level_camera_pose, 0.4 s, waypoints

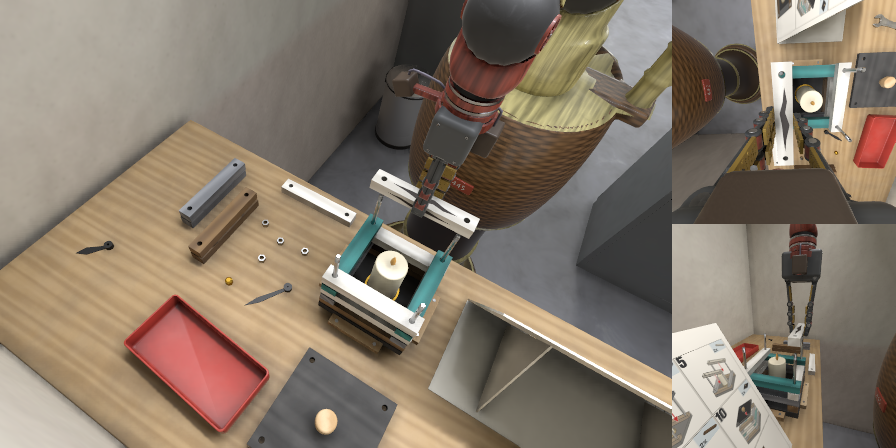R 176 462 361, 0 100 0, -51 0 -86, 27. Base. Camera 695, 7 83 55, 100 -8 0
R544615340500600500449500414027 B500500500

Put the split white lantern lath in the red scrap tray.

R513614323500600500446500416001
